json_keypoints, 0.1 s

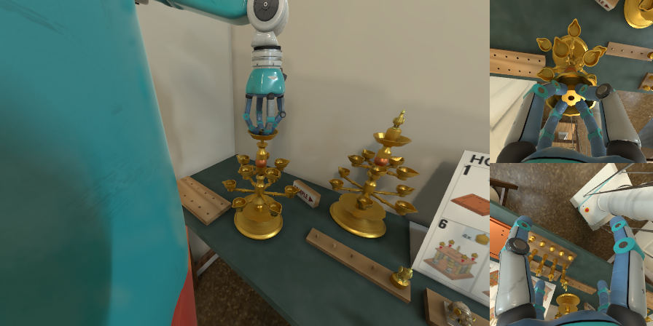R 276 -150 251, 0 0 -100, -8 100 0, 126, tips 0 -73 123, 72 0 123, 0 72 123, -72 0 123. L 350 388 302, -1 -2 -100, 95 -31 0, 19, tips 0 16 123, 16 0 122, 0 -16 122, -16 0 123. Base. Head 60 28. Camera 122 79 416, 44 76 -47, 87 -50 0
{"right": {"points": [275.4, -149.9, 371.3, 282.1, -222.9, 251.4, 269.7, -77.3, 251.1], "thumb": [0.0, -72.6, 123.2], "index": [72.4, 0.0, 123.3], "middle": [0.0, 72.4, 123.3], "ring": [-72.4, 0.0, 123.3]}, "left": {"points": [350.7, 389.8, 422.0, 368.5, 381.8, 302.0, 331.6, 393.9, 302.0], "thumb": [0.0, 16.0, 122.8], "index": [16.4, 0.0, 122.3], "middle": [0.0, -16.3, 122.3], "ring": [-15.9, 0.0, 123.2]}, "base": [0.0, 0.0, 0.000], "head": [1.048, 0.492]}

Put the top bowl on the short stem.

{"right": {"points": [275.4, -150.0, 371.2, 282.2, -223.0, 251.4, 269.8, -77.4, 251.1]}, "left": {"points": [350.2, 390.0, 416.9, 361.2, 384.4, 296.9, 338.3, 391.9, 296.9], "thumb": [0.0, 3.8, 116.5], "index": [-1.2, 0.0, 112.6], "middle": [0.0, 1.4, 112.6], "ring": [3.9, 0.0, 112.4]}, "base": [-0.1, 0.0, 0.000]}
